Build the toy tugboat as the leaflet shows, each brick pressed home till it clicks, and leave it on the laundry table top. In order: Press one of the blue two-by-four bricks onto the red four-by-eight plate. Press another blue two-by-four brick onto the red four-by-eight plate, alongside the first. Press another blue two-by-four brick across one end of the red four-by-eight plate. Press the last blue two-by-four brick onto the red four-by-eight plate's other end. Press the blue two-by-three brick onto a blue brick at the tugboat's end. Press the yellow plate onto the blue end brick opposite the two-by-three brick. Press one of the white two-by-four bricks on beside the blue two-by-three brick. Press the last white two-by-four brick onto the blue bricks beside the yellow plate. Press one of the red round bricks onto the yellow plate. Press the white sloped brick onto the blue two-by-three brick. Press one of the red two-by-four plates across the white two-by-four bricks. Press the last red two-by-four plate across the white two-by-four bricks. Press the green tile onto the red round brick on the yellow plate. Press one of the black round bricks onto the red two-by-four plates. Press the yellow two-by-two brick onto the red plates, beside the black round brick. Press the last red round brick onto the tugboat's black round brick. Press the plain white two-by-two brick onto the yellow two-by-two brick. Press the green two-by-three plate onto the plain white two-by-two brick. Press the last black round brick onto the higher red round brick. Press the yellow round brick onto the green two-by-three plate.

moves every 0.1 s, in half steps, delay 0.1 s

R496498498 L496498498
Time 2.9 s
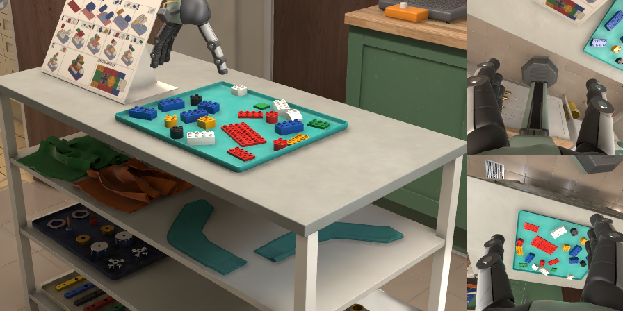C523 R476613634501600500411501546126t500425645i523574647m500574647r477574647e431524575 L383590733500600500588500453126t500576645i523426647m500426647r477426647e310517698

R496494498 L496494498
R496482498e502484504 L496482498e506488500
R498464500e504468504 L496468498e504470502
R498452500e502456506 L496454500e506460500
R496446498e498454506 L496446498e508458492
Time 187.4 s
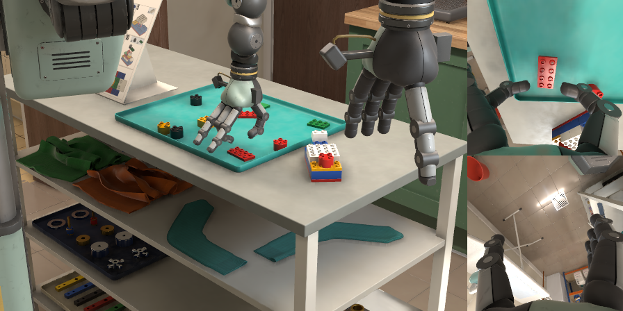C523 R545587460500600500471501596126t500425645i523574647m500574647r477574647e471498450 L502665647495600496579506561042t500531629i523398629m500471630r477401632e465553696

L498530500
L498520500
L496514500
L498510502
L498506502
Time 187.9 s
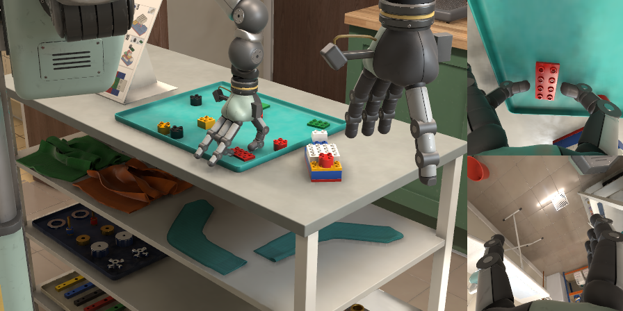C523 R545587459500600500471501596126t500425645i523574647m500574647r477574647e471498450 L502671647495600497579506561042t500531629i523398629m500471630r477401632e466557696

hold
hold
Lt500496500m500503500
Lt500494500m500505500
hold
Lm500505500
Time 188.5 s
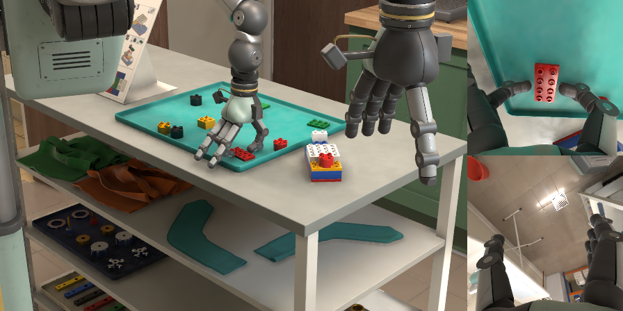C523 R545587459500600500471501596126t500425645i523574647m500574647r477574647e471498450 L502672647496600497579505561034t500527629i523398629m500475630r477401632e466557696

L498500500m500505500
Lt500498500
Lt500498500
Lt500497500
Lt500501500m500502499r500497497
Lt500499499i500505505m500505498r500500499
Li500506505r500503503
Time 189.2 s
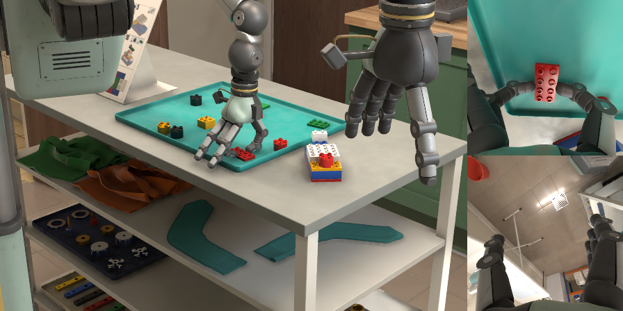C523 R545587459500600500471501596126t500425645i523574647m500574647r477574647e471498450 L502672647496600497579506561027t500524628i523398630m500480630r477402633e466557695

Lt500497499i500506505m500505498r500504503
Li500506505m500505499r500504503
Li500506505
Li500507505r500505503
L498496502i500503502
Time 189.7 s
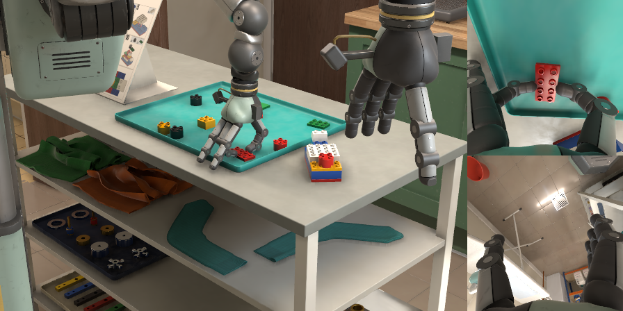C523 R545587459500600500471501596126t500425645i523574647m500574647r477574647e471498450 L502672647495600497579506561026t500524628i523408638m500481630r477408638e466557695

L498488502r500504502
L500480500t500496499i500501501r500505503
L500476500i500503501m500505498r500505503
L510466496500502500500i500502501r500505503
L529454489500508500500e519466487
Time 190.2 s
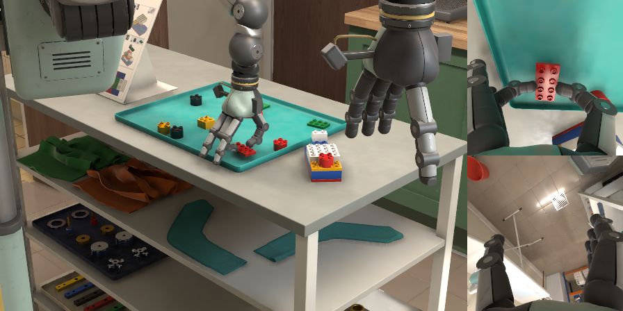C523 R545587460500600500471501596126t500425645i523574647m500574647r477574647e471498450 L503666647496600497580506560025t500524629i523412640m500481630r477415642e466554696

L551452482500518498500t500497499i500503501m500504499r500501500
L569456477502528498500i500502501r500498499
L577464470502534498500t500498499i500501500m500503499r500496498
L581470468502534498500i500497498r500495497
L579476470502534498500i500495497r500495497
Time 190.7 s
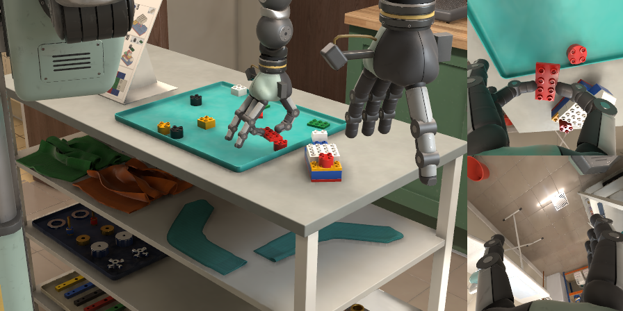C523 R545587459500600499471501596126t500425645i523574647m500574647r477574647e471498450 L522655640497600499592504538025t500524629i523413640m500481631r477413641e478546685

L579476470500534496500t500499500i500494496m500502499r500494496
L583476470500536496500i500494496r500494496
L583478470500536496500i500494496r500494496e547486428
L575492472500530496500i500495497m500501500r500495496e541496432
L561514479500522496500i500496497r500496497e535516438
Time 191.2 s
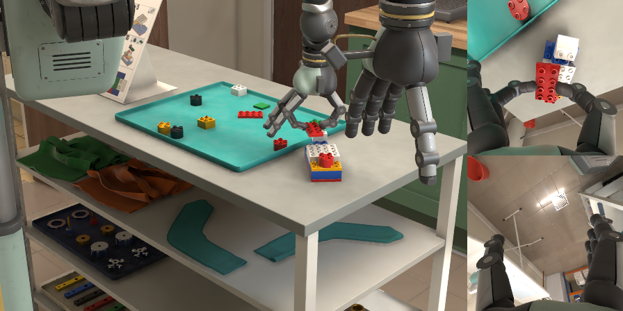C523 R545587459500600499471501596126t500425645i523574647m500574647r477574647e471498450 L544650632499600500600501507025t500524629i523404635m500481631r477405635e490543667

L537528486500512498500e524522457
L514528495i500498499r500498498
L500518502r500498499
L496506502i500499499
Lr500499499
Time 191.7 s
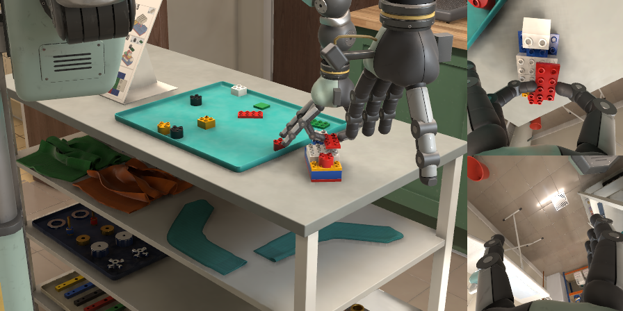C523 R545586460500600499471501596126t500425645i523574647m500574647r477574647e471498450 L550656630499600500600501502025t500524629i523401633m500481631r477401632e493547662

Li500499499
Lr500499499
hold
hold
hold
L496498502500502500500
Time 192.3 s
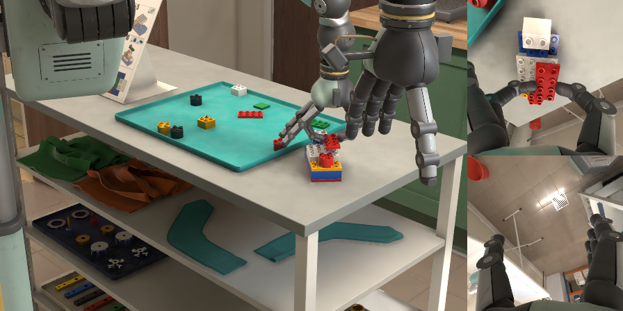C523 R545587459500600500471501596126t500425645i523574647m500574647r477574647e471498450 L550656630499600500600501502025t500524629i523400632m500481631r477400631e493547662

hold
hold
L498500500498498502500
L500502502498496506500
L500506502
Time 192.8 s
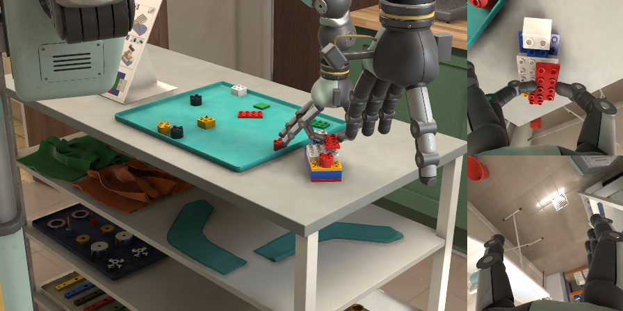C523 R545587459500600500471501596126t500425645i523574647m500574647r477574647e471498450 L550657630497600499600503503025t500524629i523400632m500481631r477400631e494548661

L498510500
L496512502
L496512502
L496508502
L498504500
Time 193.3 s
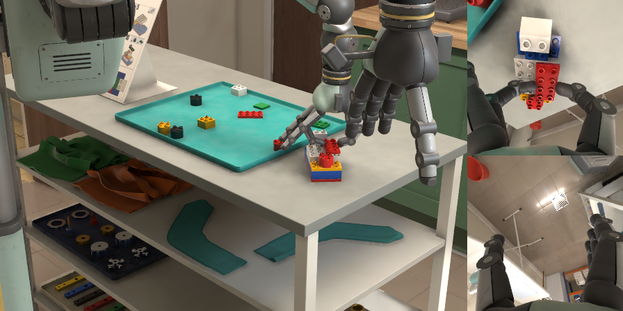C523 R545587459500600500471501596126t500425645i523574647m500574647r477574647e471498450 L550660630497600499600503503025t500524629i523400632m500481631r477400631e494550660

L498502500
hold
Lm500502499
Li500501501r500501501
hold
Lm500501500
Lt500501500i500500499m500500501r500500499
Li500499499m500499500r500499499
Lt500502500
Lt500502500m500498500
Lt500504500m500496500
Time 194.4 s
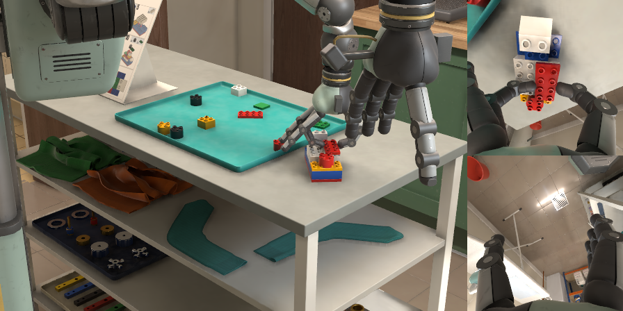C523 R545587459500600500471501596126t500425645i523574647m500574647r477574647e471498450 L550660630497600499600503503028t500525629i523400631m500479631r477400631e494550659

Lt500507500m500491500
Lt500505500i500499499r500499499
Li500498498m500495500r500498499
hold
Lr500499499
hold
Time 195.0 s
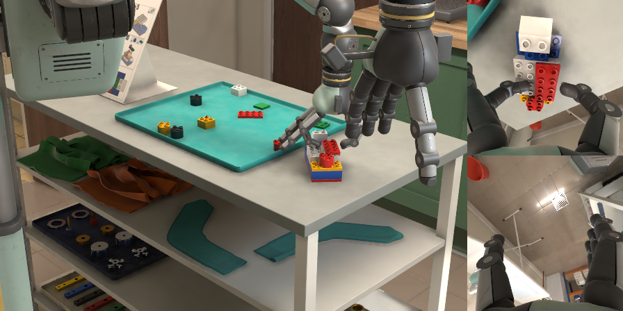C523 R545587459500600500471501596126t500425645i523574647m500574647r477574647e471498450 L550660630497600499600503503042t500530628i523398630m500471631r477398630e494550659

L496490502r500498498
L496482502r500497497
L498470500500500498500
L498462500500502496500
L498464500502502494500
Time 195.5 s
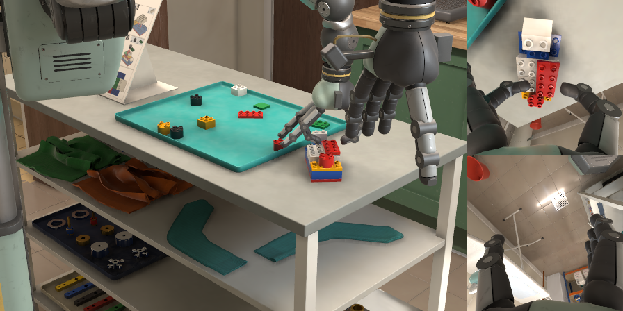C523 R545587459500600500471501596126t500425645i523574647m500574647r477574647e471498450 L550656630498600499600502503042t500531629i523398629m500471631r477400631e493546661

L498474500
L498486502500500498500
L498494502
hold
hold
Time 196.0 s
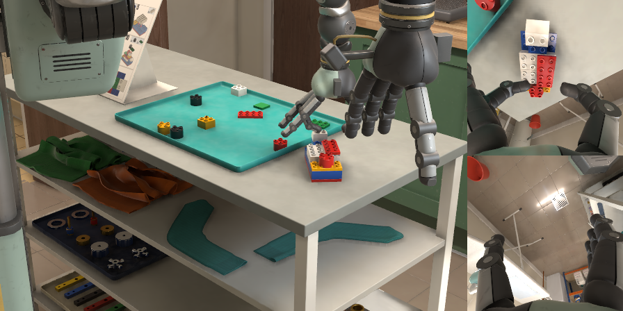C523 R545587459500600500471501596126t500425645i523574647m500574647r477574647e471498450 L550651630500600500600500502042t500531629i523398629m500471631r477400631e492544663

Lt500501507i500499499m500507504r500496496
Lt500484504
Lt500486506i500499499m500507504
Lt500483503m500507503r500496496
Lt500482501m500508503
Lt500484499m500508503r500496496
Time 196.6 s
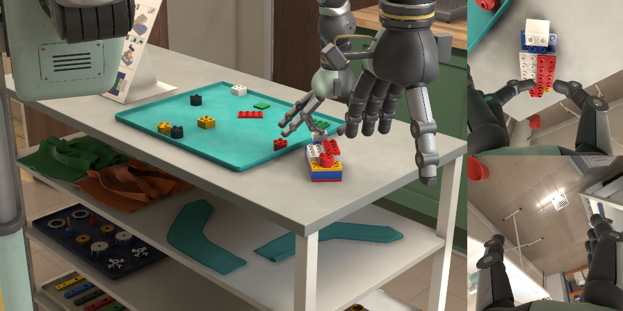C523 R545587459500600500471501596126t500425645i523574647m500574647r477574647e471498450 L550651630500600500600500502019t500517636i523397628m500480636r477399631e492544663

Lt500489499m500508502
Lt500494500m500508502
Lt500498502m500508502
Lt500500503m500508502
Lt500501503m500507501
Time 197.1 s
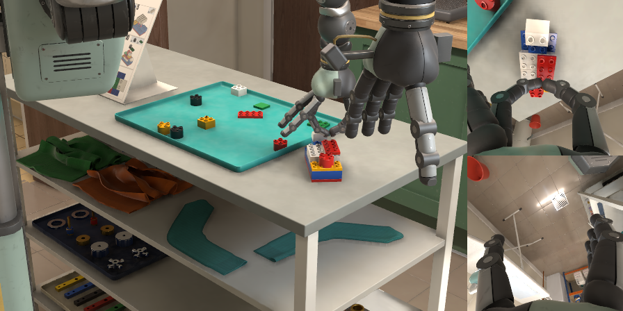C523 R545587459500600500471501596126t500425645i523574647m500574647r477574647e471498450 L550651630500600500600500502000t500505638i523397628m500490641r477399630e492544663

Lt500502503m500503502
Lt500503504m500501503
L498500502t500505504m500499503
L498504502t500504503
L496504502
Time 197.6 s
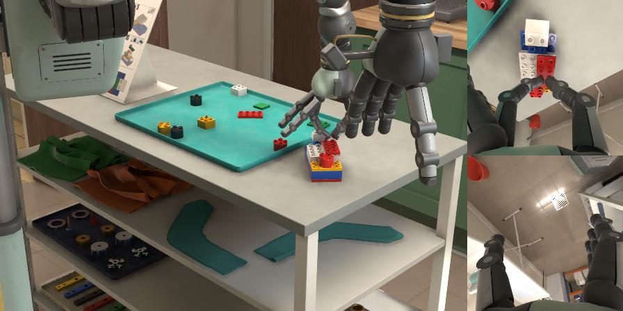C523 R545587459500600500471501596126t500425645i523574647m500574647r477574647e471498450 L550652630500600500600500502002t500510644i523397628m500491646r477398630e492545663

L496504502
L498504502
L498504502
L498506500
L496510500
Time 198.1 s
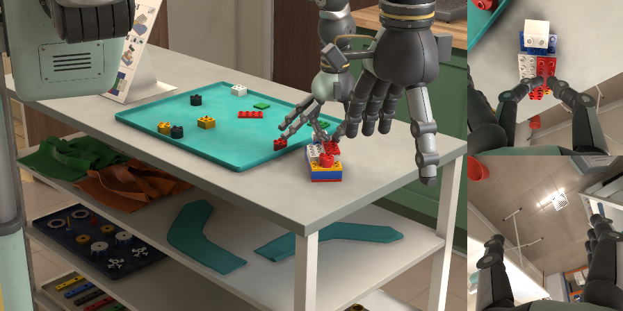C523 R545587459500600500471501596126t500425645i523574647m500574647r477574647e471498450 L550653630500600500600500502003t500511645i523397628m500490646r477398630e493546662

L496516502
L496524502
L498532502m500500501
L498538502t500500501m500500503
Lm500503503
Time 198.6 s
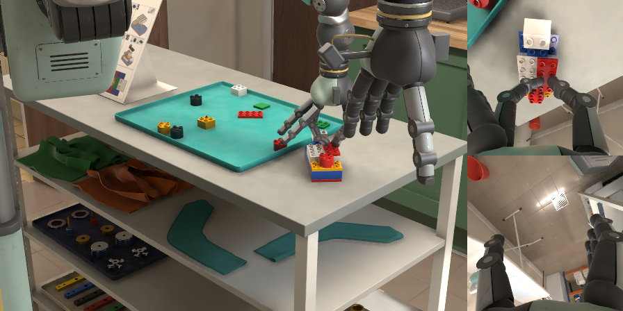C523 R544586459501600500471501596126t500425645i523574647m500574647r477574647e471498450 L550655630500600500600500502003t500513645i523397628m500491644r477398630e493548662

L500530502t500497501m500506502
L502514502t500496500m500507501
L498494502m500499503
L498480502t500501501m500495503
L496468500t500501500m500495501
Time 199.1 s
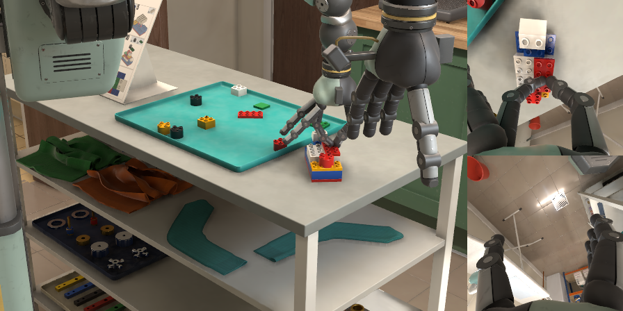C523 R546587460500600499471501596126t500425645i523574647m500574647r477574647e471498450 L552654630500600500600500502000t500510646i523397628m500494647r477398630e493547662

L494466500
L494474500m500498499
hold
hold
L498500502
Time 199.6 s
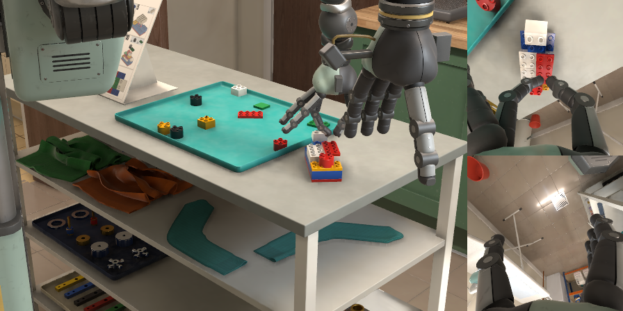C523 R545587459500600500471501596126t500425645i523574647m500574647r477574647e471498450 L551649630500600500600500502003t500511645i523397628m500490647r477398630e492544662

hold
L496496502t500515501i500501501m500483501r500499499
L491494512500498500500t500530493m500471493
L483492529500494500500t500524488m500478488
L470496553500482500500t500512484m500490485
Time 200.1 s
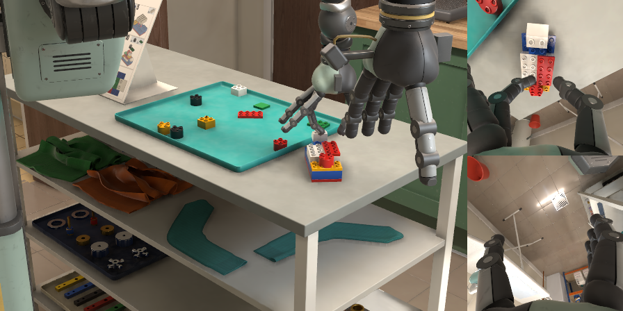C523 R545587459500600500471500596126t500425645i523574647m500574647r477574647e471498450 L549649633500600500600500504043t500530641i523398629m500470641r477399631e491543665

L459502574500470502500t500501488m500502490
L452506586500458502500t500497493m500501495e461500562
L450510592500448502500m500502498
L450510592500444502500t500499503i500501502m500507497r500499499
L448512593500444502500t500508505i500499500m500502500r500498498
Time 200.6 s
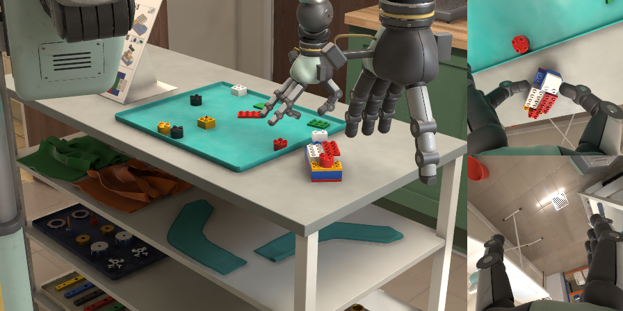C523 R545587460500600500471501596126t500425645i523574647m500574647r477574647e471498450 L538651655498600500590502544040t500530629i523398629m500472630r477400631e479544683

L450510592498444502500t500504500
L450510590498444502500t500499498m500498501
L450510592500444502500t500494497i500502502m500510496r500499499
L450510592500444502500t500500499i500500499m500499500r500497497
L450510590498444500500t500499500r500497497e442512539
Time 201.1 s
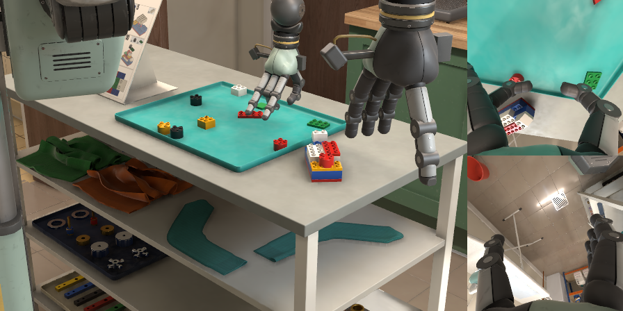C523 R545587460500600500471500596126t500425645i523574647m500574647r477574647e471498450 L525654680498600497555504583035t500530629i523399631m500477629r477401632e462548698

L450512590498444500500i500498498e444506535
L450512590498446500500t500499500i500498498r500497497e445510531
L452512588500448500500
L458514576500460500500r500497498
L465516562500476500500
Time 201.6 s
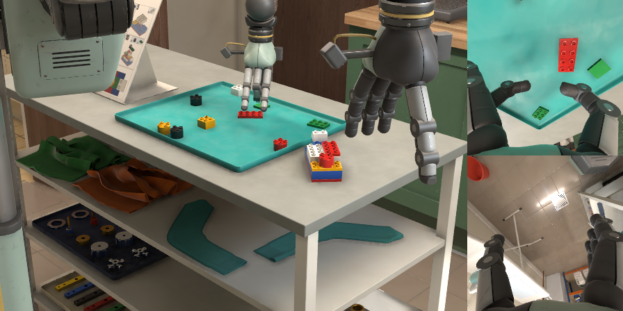C523 R545586460500600499471501596126t500425645i523574647m500574647r477574647e471498450 L512657704500600495510505599040t500530629i523402633m500472631r477401632e447551707

L478518541500488500500i500497498r500496497
L489518519r500498498
L494510506i500496496
Lr500499499
Li500498498
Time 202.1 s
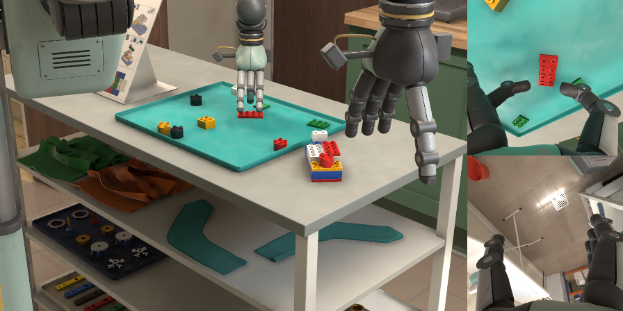C523 R545587460500600499471501596126t500425645i523574647m500574647r477574647e471498450 L509661710500600495505505600040t500530629i523398630m500472631r477399631e445553708

hold
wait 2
L500500498
hold
hold
L498498498
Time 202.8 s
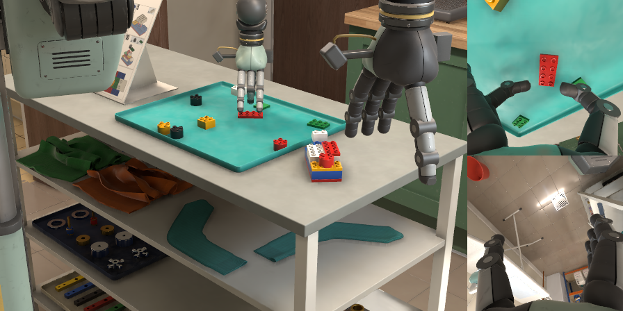C523 R545587460500600499471501596126t500425645i523574647m500574647r477574647e471498450 L510661709500600495505505600040t500530629i523397629m500472631r477398630e445553707

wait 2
L498510500
L496524502
L496532502
L498534500
L498528498500500500500
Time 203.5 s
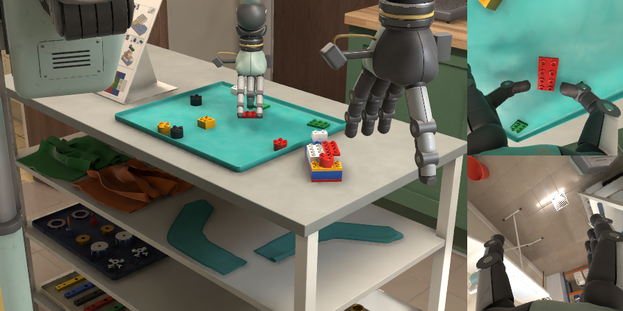C523 R545587460500600499471501596126t500425645i523574647m500574647r477574647e471498450 L509667710500600495505505600040t500530629i523397629m500472631r477398630e446556707

L498520498
L498514500
L498510500
L498506500
hold
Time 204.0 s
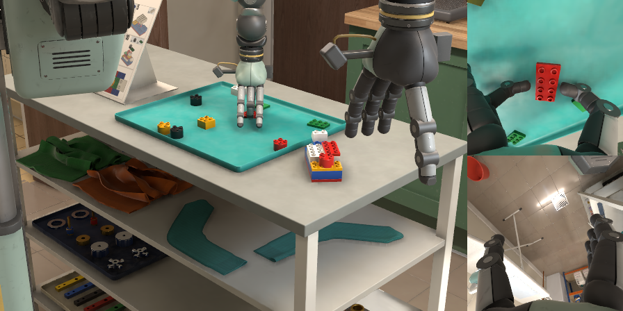C523 R545587460500600499471501596126t500425645i523574647m500574647r477574647e471498450 L509672710499600495505505600040t500530629i523397629m500472631r477398630e448559706

hold
Lt500496500m500503500r500499499
Lt500495500m500505500
Lm500505500
Lm500505500
Lt500498501m500504500
